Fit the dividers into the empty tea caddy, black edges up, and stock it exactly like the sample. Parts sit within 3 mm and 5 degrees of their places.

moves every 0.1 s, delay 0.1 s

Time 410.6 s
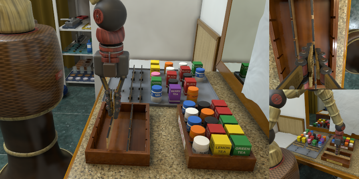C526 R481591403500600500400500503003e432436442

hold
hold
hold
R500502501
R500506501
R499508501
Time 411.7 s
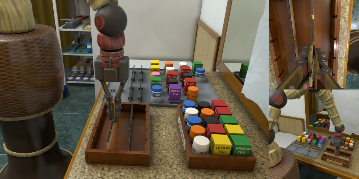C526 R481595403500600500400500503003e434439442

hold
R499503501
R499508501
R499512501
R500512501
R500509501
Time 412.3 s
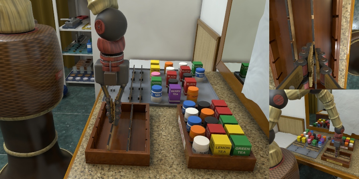C526 R481598403500600500400500503003e435441440

R499505501
hold
R499499501
hold
hold
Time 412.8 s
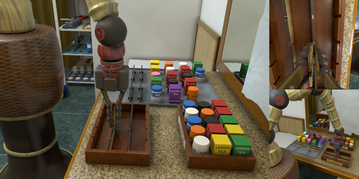C526 R481602403500600500400500503003e436444440

R499499501500500500512
hold
hold
hold
hold
hold
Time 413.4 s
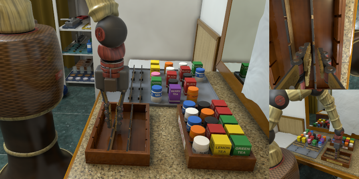C526 R481602403500600500400500503018e436444439

hold
hold
R500489501
R500479502
R501470509
R502468519
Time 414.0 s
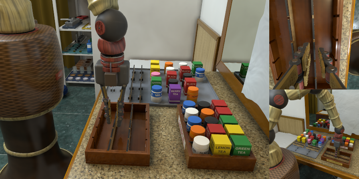C526 R481597404500600500400500504018e435441441

R505474535
R507485549
R509493556
R509497557
R509499557
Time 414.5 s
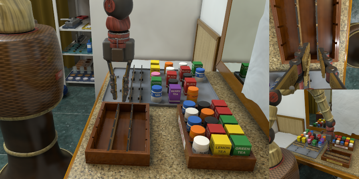C526 R485587426500600499400500503018e433431455

R508499557
R509499557
R509499557
R508499557
R508500555
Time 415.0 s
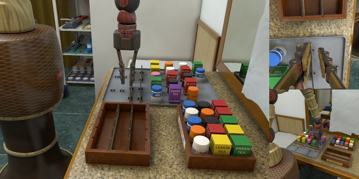C526 R490588460500600499400500503018e438428475

R508504547
R506507538
R504509523
R502509510
R500505503
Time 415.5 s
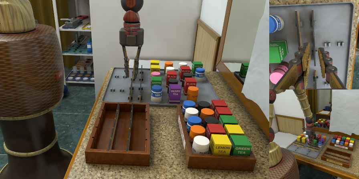C526 R493591477500600499400500503018e441429484

R499501500
hold
hold
hold
hold
R499499498
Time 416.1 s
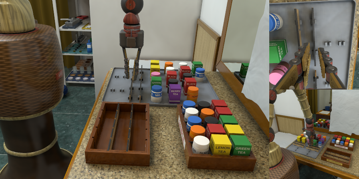C526 R493592478500600500400500503018e442431484

hold
R499498498
hold
hold
hold
R498504496
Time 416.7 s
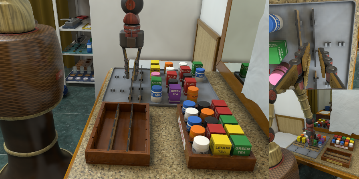C526 R493592477500600500400500503018e442431484

R498511492
R498518490
R498521490501500500482
R499517493
R499510497
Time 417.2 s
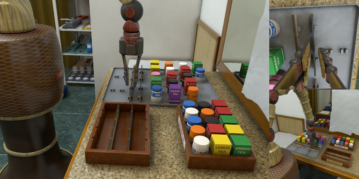C526 R492600474500600500400500503018e446436481

R499503500
R498500500
hold
hold
hold
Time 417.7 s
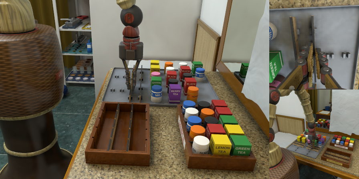C526 R492603473500600501400500503003e448438480

R499491499
R499482499
R498471498
R498465496500499500500
R499464488500493500500
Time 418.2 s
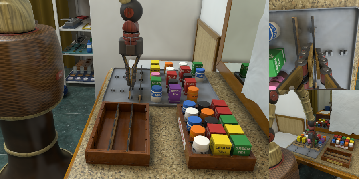C526 R492594472501600500400501503003e441430481

R497468479500487501500
R497477470500484500500
R497485464500482500500
R496493461499481500500
R496497460499481500500
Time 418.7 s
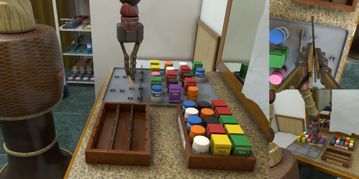C526 R491582460501600501402501480003e435425475

R496499460499481500500
R496499460499480500500
R496498461499480500500
R496498461499481500500
R496498461499481500500
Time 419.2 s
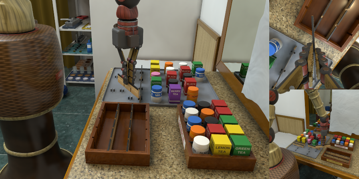C526 R490582436500600501418501443003e433427462

R496499461499481500500
R497498461499481500500
R496498462499481500500
R496498462499481500500
R496499462499481500500
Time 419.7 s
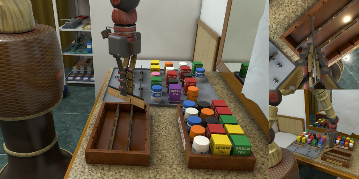C526 R489582417500600501440501420003e433430453

R497498461499480500500
R497498461499480500500
R496500462499481500500
R496504464499481500500
R497512469499482500500
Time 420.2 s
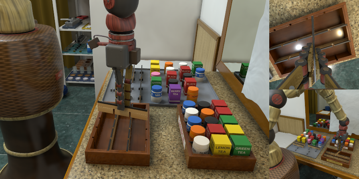C526 R487582395499600501473501404003e432436441

R498518475499484500500
R498517486499489499500
R499511496499495499500
R499504501
R499500502499500500500
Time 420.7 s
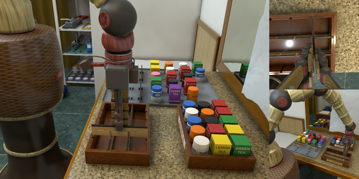C526 R486590384500600501497501400003e434444434

hold
hold
hold
hold
R499498502
R499497503
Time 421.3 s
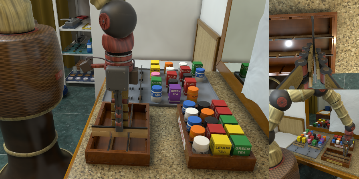C526 R486591384500600500497500400003e434444434

hold
hold
hold
R499503501
R499507501
R499508501
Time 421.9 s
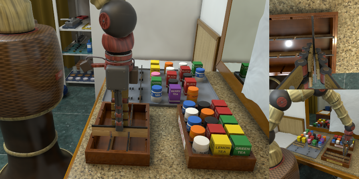C526 R486591384500600500497500400003e434444434

R499505501
R499502501
hold
hold
hold
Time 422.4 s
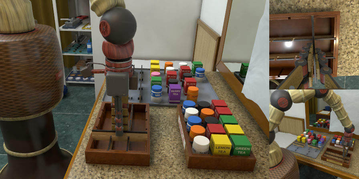C526 R486595384500600500497500400003e435446433

R499503501
R499508501
R499512501
R499512501
R499509501
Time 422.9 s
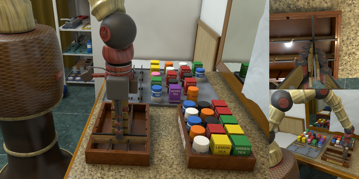C526 R486598384500600500497500400003e436449432

R500505501
hold
R499500501
hold
hold
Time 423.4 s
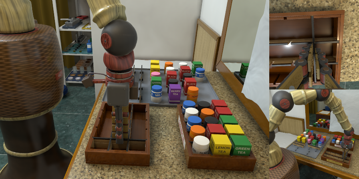C526 R486601384499600500497500400003e437451431

R499500501500500500512
hold
hold
hold
hold
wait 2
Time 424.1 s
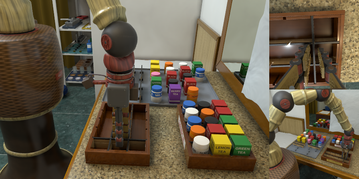C526 R486602384499600500497500400018e437451431

hold
hold
R499491501
R500482502
R501474505500501499500
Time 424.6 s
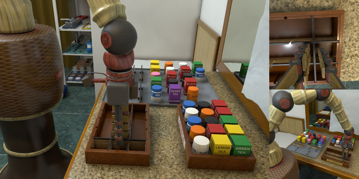C526 R486600384499600500497500400018e437451431

R501471510500503500500
R502474521500509500500
R505481531500516500500
R506489538500519500500
R506494539501519500500
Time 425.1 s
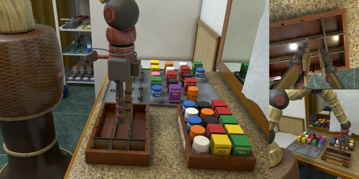C526 R489588397500600499476499403018e435439441

R506497539501518500500
R507498539501518500500
R506498540501519500500
R506499540500519500500
R506498539500518500500
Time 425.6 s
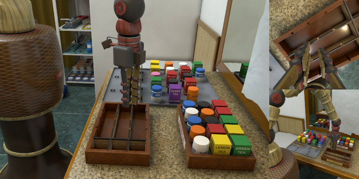C526 R492588416499600500447500415018e437436450

R506498539501518500500
R506498539501519499500
R506499540501519499500
R506499540501519500500
R507498539500518500500
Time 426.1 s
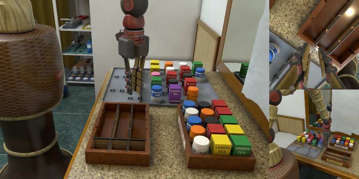C526 R495588437500600500421500439018e439433461

R506498539500518500500
R506498539501519500500
R506498539501519500500
R506498539501519499500
R506499539501518499500
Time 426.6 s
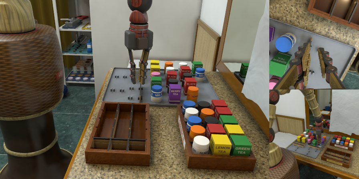C526 R499588458500600500405499470018e441431473

R506500538501518500500
R505504535501518500500
R505507530501516500500
R503508520501510500500
R501507509501504499500
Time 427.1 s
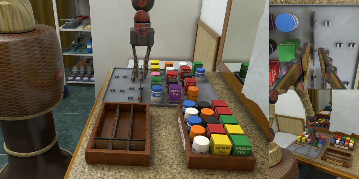C526 R503590477500600500400500501018e444432483

R498505502
R498501499
R499498499500500500500
hold
hold
